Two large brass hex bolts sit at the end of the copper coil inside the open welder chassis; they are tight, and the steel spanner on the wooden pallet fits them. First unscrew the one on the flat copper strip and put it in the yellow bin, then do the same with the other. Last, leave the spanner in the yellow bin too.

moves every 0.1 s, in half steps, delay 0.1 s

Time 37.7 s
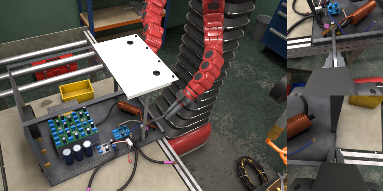C545 R487717467460590481452497588003e515643529 L536715428437570467455502589009e590651496

hold
R498500501
L500498494
L504496482500504500500
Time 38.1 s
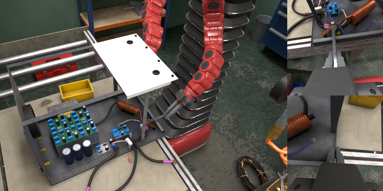C545 R487717468460590481452497588003e515643529 L535715428437570467456502590009e590651496

L507496471502508499500
L511494462502510501500
L508494461502506501500
L505496472
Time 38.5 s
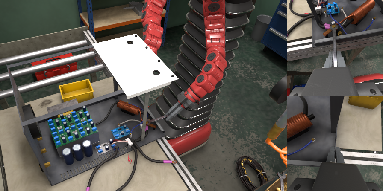C545 R487717468460590481452497588003e515643529 L537715425435571472462501592010e592651490

hold
L500496484
hold
hold
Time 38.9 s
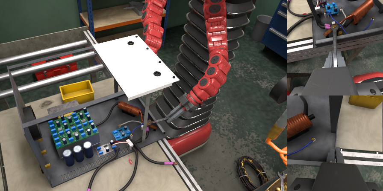C545 R488717466461590480452499588003e516643528 L538715423434571476465499594010e593651486

R494500510 L481496507496478499500
R495502505 L466496530496462499500
R500504500 L453496548498450501500
R502506493 L448498553497446503500e423494624
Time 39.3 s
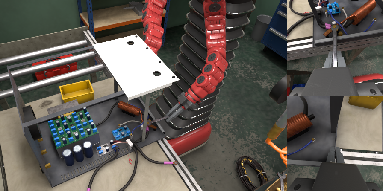C545 R487717467460590481452497588003e516643528 L536715426437572470457500590010e591651492

R505506488 L446498556497450503500e413486618
L447500559499454504500e405474610
R502504493 L467500540501454502500e394466586
R494500508 L488498518502458501500e407464554
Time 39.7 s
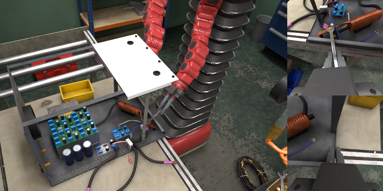C545 R487717467459590483453496588003e517643526 L528714435450570449429501571013e574648514

R490500515 L498498507502474501500e443476526
hold
hold
L500498500
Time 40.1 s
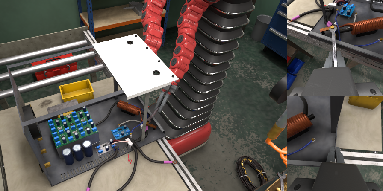C545 R487717468460590481452497588003e515643529 L527714437461571441417500555010e561643521

hold
hold
L502498501
hold
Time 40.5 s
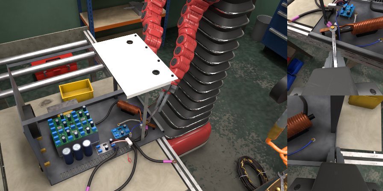C545 R487717468460590481452497588003e515643529 L526714437460571442417500556009e562644521

hold
hold
hold
Le511502501
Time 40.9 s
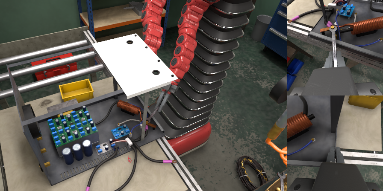C545 R487717468460590481452497588003e515643529 L527714437460571441417500556009e562644521

L502498499498498501500e518506499
L500498500e513504501
L496498499499494498500e490496501
L492498500499490498500e466488505
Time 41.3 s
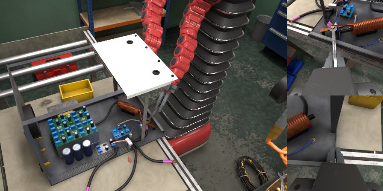C545 R487717468460590481452497588003e515643529 L527714437461570441417500556009e564644521

L489498499499488496500
L488498501499486498500
L485498506499482498500
L481498507500478500500
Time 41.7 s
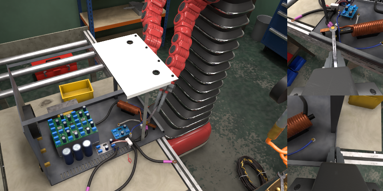C545 R487717468460590481452497588003e515643529 L525714437467571437413502548009e557641522

L479498508500476500500
R498500501 L481498505502480501500
L486498504502488501500
hold
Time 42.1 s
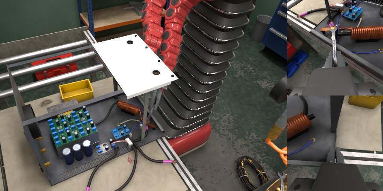C545 R487717468460590481452497588003e515643529 L521714439478571433406503534009e544635523

hold
L499500498
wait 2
L501492502
L503484503502506499500
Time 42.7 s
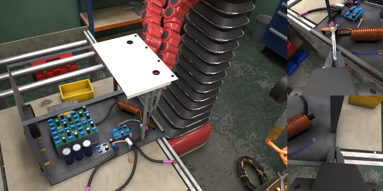C545 R487717468460590481452497588003e515643529 L521714439478571433406502533009e542634523

L511478501502514499500
R497498503 L518478497502522499500
R494498508 L528482490503532497500
R491498513 L536482480505538497500
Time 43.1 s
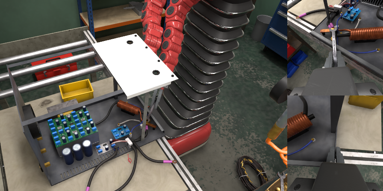C545 R487717468460590481452497588003e515643529 L522711439474572436408502540009e546633523

R489498520 L539482477505542497500
R487498522 L539480475505542497500e601550452
R487498522 L539482477507544496500e596544439
R488498518 L539482477507544496500
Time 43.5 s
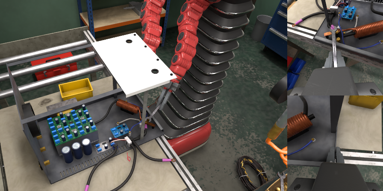C545 R485717470461590481452498588003e514644532 L529709435460574446421502561009e563641518

R493498512 L540484479507546496500
R495498505 L542486480507544494500
L544486480507544494500
R499498498501502502521 L546486478504542493500
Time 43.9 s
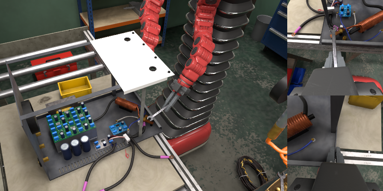C545 R484717473460590482452497588003e513644534 L535706431449578462441501581009e580646505

L545490484499540490500
L545492484490534486500
R504490501 L543496489481530482500
R511476503 L541496489474528480500e531486498
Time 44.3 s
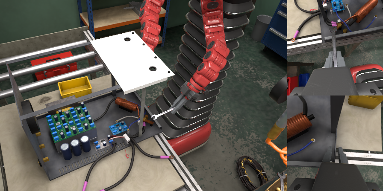C545 R484717473460590482453497588024e513644533 L543705428447581475463504593009e592645493

R525450502498496501500 L542496487472528479500e531484500
R538428494495492497500 L547494483473528478500
R550414477495486495500 L561490473478528479500
R560412453492480494500 L573484462485528481500
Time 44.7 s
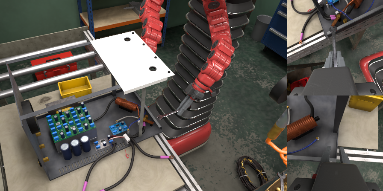C545 R487709472460590480451498587024e513642535 L550704425452583472481522596009e598642492

R565412433491476496500 L579470446499522488500
R567416424491476496500e510470458 L575452432511516495500
R568416422493476498500e512466445 L562430430522508505500
R568420422496476499500e518464435 L549412429528500513500
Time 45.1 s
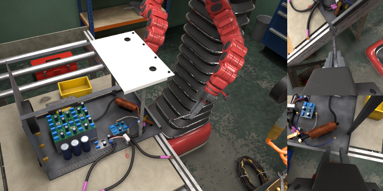C545 R498694462466589470440504580024e515637531 L563700417455586475498527596009e607637481

R569420418496478501500e526462427 L537398438529496515500e539458380
R572424419497482503500e535462422 L530392451529496515500e549442390
R573424423495484503500 L522400467527498516500e553434411
R575422422495484503500 L518414481521498517500e548438431
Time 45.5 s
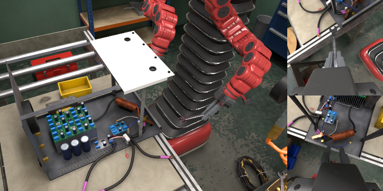C545 R510680448471588464430506571024e519630519 L571684405448585489495510599009e615630461

R573420431499486504500 L510442491514498515500
R569418440503490505500
R560426459511498503500
R549436473515502502500
